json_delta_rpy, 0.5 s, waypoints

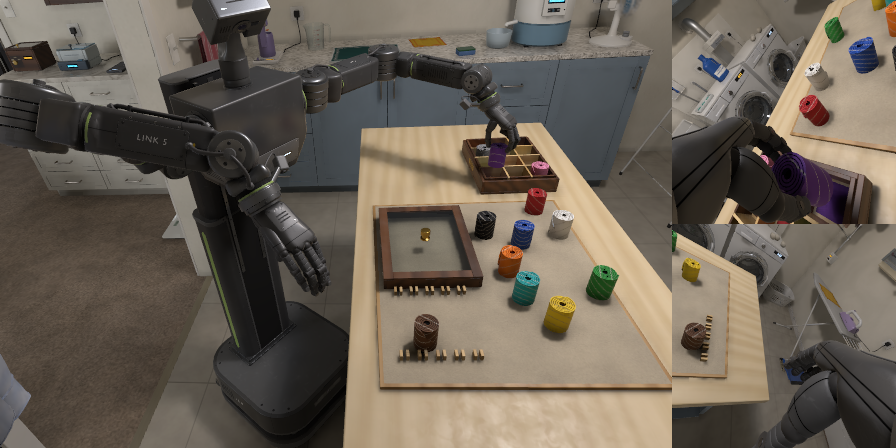R 502 -265 270, 0 0 -100, 100 0 0, 81, tips 13 -10 103, 18 89 104, 3 90 105, -11 90 102, -24 88 86. L 475 553 139, 0 0 -100, -100 -3 0, 44, tips 13 -10 105, 20 -67 105, 5 -67 105, -8 -36 47, -18 -35 42. Base. Camera 903 -594 723, -56 58 -59, 75 66 -7

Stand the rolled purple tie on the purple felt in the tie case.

{"right": {"position": {"x": 0.1, "y": -0.4, "z": -0.1}}, "left": {"position": {"x": -2.9, "y": 7.1, "z": -7.0}, "rotation": {"roll": 0.2, "pitch": 0.1, "yaw": -0.2}, "grip": 0.36, "thumb": {"thumb_x": 0.5, "thumb_y": -13.2, "thumb_z": -1.1}, "index": {"index_x": -0.5, "index_y": 6.2, "index_z": -0.5}, "middle": {"middle_x": 0.0, "middle_y": 6.3, "middle_z": -1.1}, "ring": {"ring_x": -0.1, "ring_y": -0.2, "ring_z": 0.0}, "little": {"little_x": 0.3, "little_y": 0.0, "little_z": -0.1}}}
